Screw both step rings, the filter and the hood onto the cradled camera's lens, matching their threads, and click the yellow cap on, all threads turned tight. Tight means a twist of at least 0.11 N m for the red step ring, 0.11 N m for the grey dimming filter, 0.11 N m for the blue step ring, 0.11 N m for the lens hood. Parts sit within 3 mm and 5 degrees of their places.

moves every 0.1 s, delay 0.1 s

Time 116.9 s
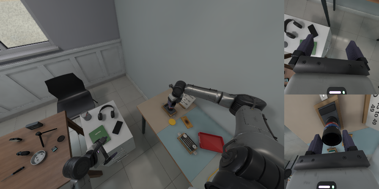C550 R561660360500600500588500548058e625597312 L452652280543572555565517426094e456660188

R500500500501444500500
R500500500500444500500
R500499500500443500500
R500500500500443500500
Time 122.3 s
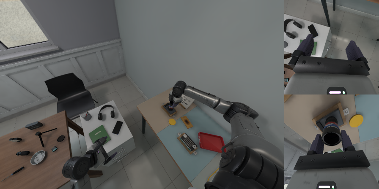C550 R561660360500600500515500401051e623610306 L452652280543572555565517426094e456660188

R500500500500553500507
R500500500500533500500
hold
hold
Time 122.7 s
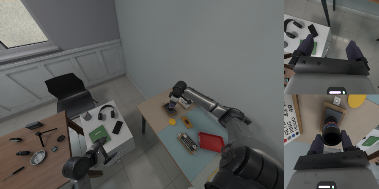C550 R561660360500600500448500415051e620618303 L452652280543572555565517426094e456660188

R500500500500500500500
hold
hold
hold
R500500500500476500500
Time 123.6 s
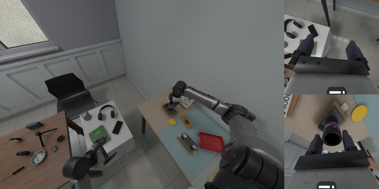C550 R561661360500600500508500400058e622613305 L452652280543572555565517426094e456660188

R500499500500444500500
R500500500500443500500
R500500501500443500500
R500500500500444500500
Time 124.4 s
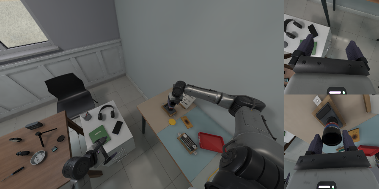C550 R561660360500600500598500519058e625599311 L452652280543572555565517426094e456660188

R500500500500444500500
R500500500500444500500
R500500500500443500500
R500500500500443500500
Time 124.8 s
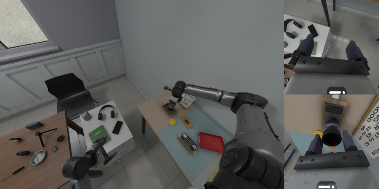C550 R561660360500600500552500585058e625595312 L452652280543572555565517426094e456660188

R500500500500443500500
R500500500500443500500
R500500500500444500500
R500500500500444500500
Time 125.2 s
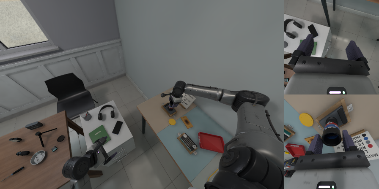C550 R561660360500600500471500596058e625592313 L452652280543572555565517426094e456660188

R500500500500443500500
R500499500500443500500
R500500500500443500500
R500500500500444500500
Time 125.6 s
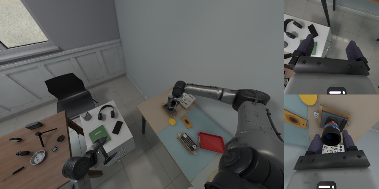C550 R561660360500600500410500543058e624590314 L452652280543572555565517426094e456660188

R500500500501444500500
R500500500501443501500
R500500500500447500500
R500500501500467500500
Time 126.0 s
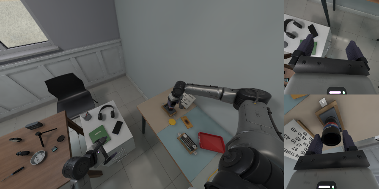C550 R561660360500600500408500462058e624589315 L452652280543572555565517426094e456660188

R500500500500488500500
hold
R500500500500500500497
hold
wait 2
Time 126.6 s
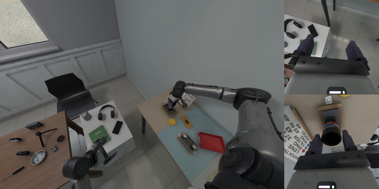C550 R561660360500600500417500444058e624588315 L452652280543572555565517426094e456660188

hold
R500500500500500500497
hold
R500500500500500500497
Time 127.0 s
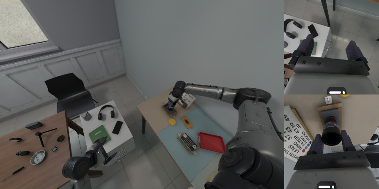C550 R561660360500600500417500444052e624588315 L452652280543572555565517426094e456660188

hold
hold
R500500500500504500497
R500500500500523500500
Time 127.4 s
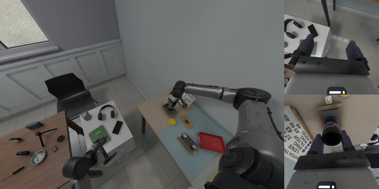C550 R561660360500600500417500444051e624588315 L452652280543572555565517426094e456660188

R500500500500544500500
R500500500499554500500
R500500499499557500500
R500500499500557500500
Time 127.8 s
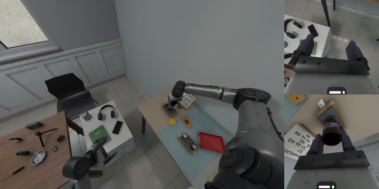C550 R561660360500600500400500495051e624589315 L452652280543572555565517426094e456660188

R500501500500557500500
R499501500500557500500e500508497
R499500500500557500500
R499501500500556500500
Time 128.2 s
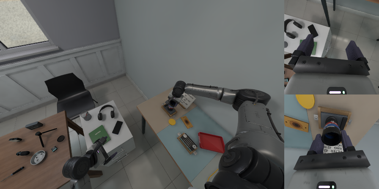C550 R561660360500600500430500571051e625591314 L452652280543572555565517426094e456660188

R500501500499556500500
R500501500499557500500
R499501499500557500500
R499500500500557500500
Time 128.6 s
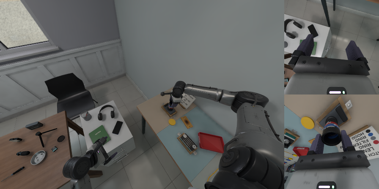C550 R562661360500600500506500600051e625593313 L452653280543572555565517426094e456660188

R499500500500556501500
R499500500500556501500
R499501500500556500500
R499500500499557500500
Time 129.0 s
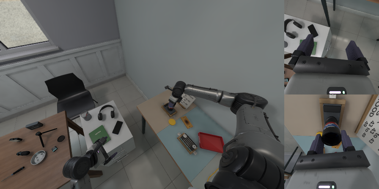C550 R561661360500600500578500563051e625595312 L452653280543572555565517426094e456660188

R500500500500557501500
R500501501500557501500e500514494
R500500501500557500500
R500500500500557500500
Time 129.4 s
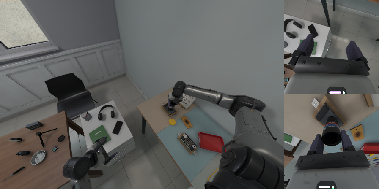C550 R561661360500600500599500484051e625600310 L452653280543572555565517426094e456660188

R500501500500556500500
R500500500500556500500
R500500500500557500500
R500500500500557501500
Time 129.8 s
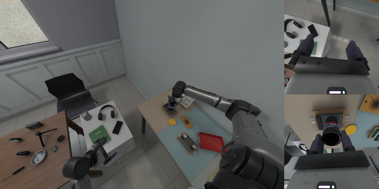C550 R561661360500600500554500416051e624606308 L452652280543572555565517426094e456660188

R500500500500556500500
R500500500500556500500
R500500500500553500507
R500500500500534500500
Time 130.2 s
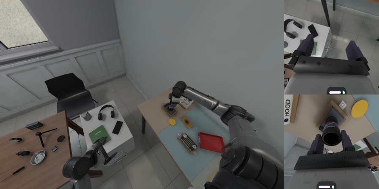C550 R561661360500600500474500403051e621615304 L452652280543572555565517426094e456660188

hold
hold
hold
R500500500500500500500
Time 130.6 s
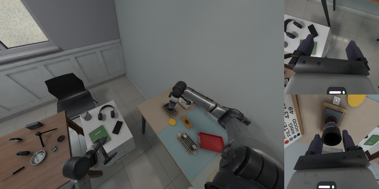C550 R561661360500600500447500415058e620619303 L452652280543572555565517426094e456660188

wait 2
R500500500500479500500
R500500500500458500500
R500500500500447500500
R500500500500445500500
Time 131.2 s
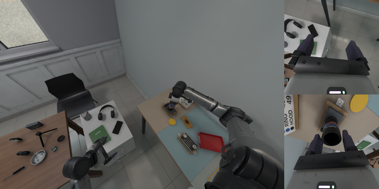C550 R561661360500600500474500404058e621615304 L452652280543572555565517426094e456660188

R500500500500444500500
R500500500500444500500
R500499500500443500500
R500499500500443500500
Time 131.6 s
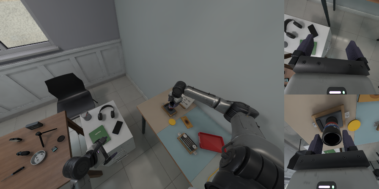C550 R561661360500600500553500415058e623607308 L452652280543572555565517426094e456660188

R500500500500444500500
R500500500500444501500
R500500500500443501500
R500500501500443500500
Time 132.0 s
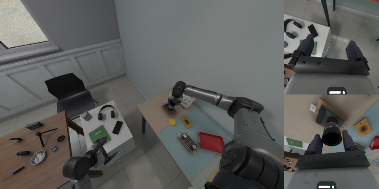C550 R561661360500600500598500483058e625600310 L452652280543572555565517426094e456660188

R500500500500443500500
R500500500500444500500
R500500500501444500500
R500500500500444500500
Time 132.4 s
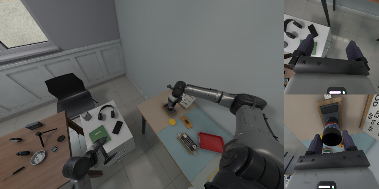C550 R561661360500600500579500562058e625596312 L452652280543572555565517426094e456660188

R500500500500445500500
R500499500500451500500
R500499500500470500500
R500500500500489500500
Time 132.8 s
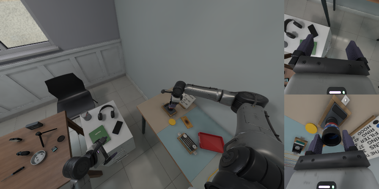C550 R561661360500600500512500599058e625593313 L452652280543572555565517426094e456660188

hold
R500500500500500500497
hold
hold
hold
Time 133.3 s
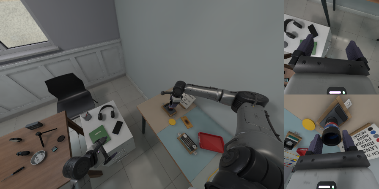C550 R561661360500600500502500600058e625593313 L452652280543572555565517426094e456660188

R500500500500501500497
hold
R500500500500500500497
hold
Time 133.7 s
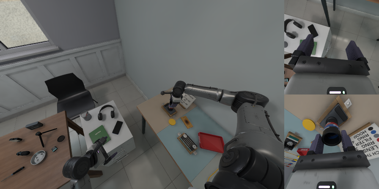C550 R561661360500600500503500600052e625593313 L452652280543572555565517426094e456660188

R500500500500503500500
R500500500500521500500
R500501500500540500500
R500501500500551500500
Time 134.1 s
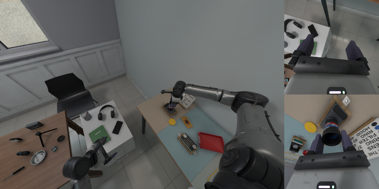C550 R561661360500600500523500597052e625593313 L452652280543572555565517426094e456660188

R500501500500555500500
R500501500500556500500
R500501500500557500500
R499501500500557500500e499512496
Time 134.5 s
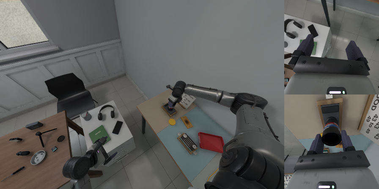C550 R561661360500600500586500551052e625595312 L452652280543572555565517426094e456660188

R499501500500557500500
R500501499500556500500
R500501499499556501500
R500501500500557501500
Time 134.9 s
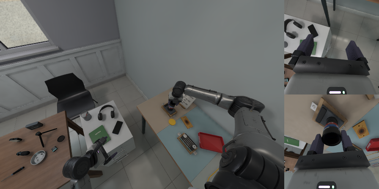C550 R561661360500600500595500470052e624600310 L452652280543572555565517426094e456660188

R500501500500557500500
R499501500500557500500e496521492
R499501500500556500500
R499501500500557500500
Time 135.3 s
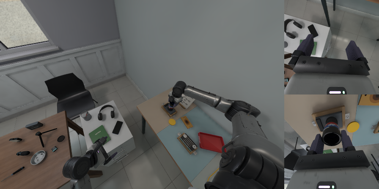C550 R561661360500600500541500409052e624607308 L452652280543572555565517426094e456660188

R500501500500556500500
R500501500500554501500
R500501500500549501500
R500500500500531500500
